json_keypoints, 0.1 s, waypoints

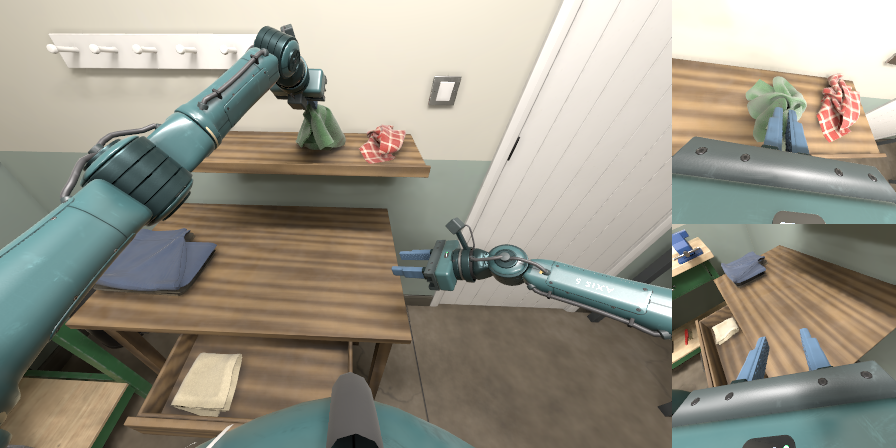R 511 -130 987, 40 78 -48, 89 -46 -1, 44. L 785 102 1264, 80 -13 -58, -16 -99 1, 6. Base. Head 3 40. Camera 114 4 1435, 76 4 -64, 5 -100 0
{"right": {"points": [462.7, -223.7, 1044.7, 482.2, -115.2, 987.5, 539.4, -144.8, 987.0]}, "left": {"points": [688.2, 117.9, 1333.3, 782.4, 88.8, 1263.7, 786.6, 114.9, 1263.5]}, "base": [0.0, 0.0, 0.000], "head": [0.052, 0.700]}

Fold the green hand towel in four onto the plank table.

{"right": {"points": [462.4, -223.9, 1044.8, 481.9, -115.3, 987.6, 539.1, -145.0, 987.1]}, "left": {"points": [670.8, 120.3, 1356.4, 766.5, 92.0, 1288.7, 770.3, 116.1, 1288.5]}, "base": [-0.4, 0.0, 0.000]}
